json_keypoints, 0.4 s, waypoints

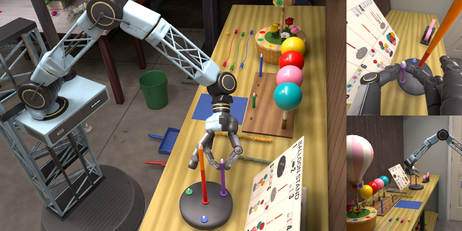R 828 113 990, 38 -70 -60, -88 -47 -1, 6, tips 0 -19 174, 30 98 176, 0 11 177, -30 98 176. Base. Camera 1225 -536 1890, -50 56 -66, 81 58 -12
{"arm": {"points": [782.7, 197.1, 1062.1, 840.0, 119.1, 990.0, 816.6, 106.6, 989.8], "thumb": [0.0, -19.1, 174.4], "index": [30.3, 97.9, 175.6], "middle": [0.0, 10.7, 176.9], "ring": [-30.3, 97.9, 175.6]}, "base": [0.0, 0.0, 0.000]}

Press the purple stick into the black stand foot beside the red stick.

{"arm": {"points": [784.2, 196.7, 1044.3, 838.3, 117.1, 971.8, 820.7, 107.7, 971.8], "thumb": [0.0, 7.6, 161.2], "index": [30.3, 97.8, 175.7], "middle": [0.0, -28.9, 151.5], "ring": [-30.3, 97.8, 175.7]}, "base": [0.2, 0.0, 0.000]}
